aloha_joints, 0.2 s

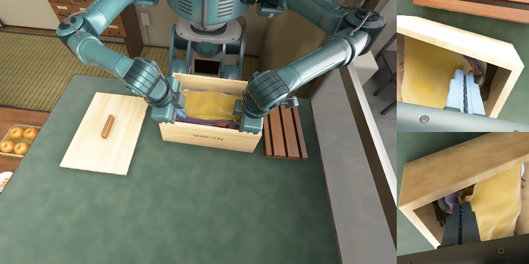R joints 81 23 -74 82 -77 93 -26, 461 -28 831, -28 31 -91, -95 3 30, 2. L joints 96 33 -96 84 -69 97 -40, 463 154 831, -30 -4 -95, 95 -2 -30, 2. Torso joints 236. Base. Camera 828 56 1342, -52 -5 -85, -12 99 2
[1.683, 0.576, -1.684, 1.466, -1.209, 1.691, -0.696, 0.02, 1.407, 0.393, -1.296, 1.423, -1.340, 1.628, -0.448, 0.02, 0.236, 0.000, 0.000, 0.000]

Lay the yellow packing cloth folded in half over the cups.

[1.680, 0.576, -1.685, 1.464, -1.212, 1.689, -0.699, 0.00, 1.404, 0.392, -1.298, 1.419, -1.343, 1.626, -0.452, 0.00, 0.236, 0.000, 0.000, 0.000]
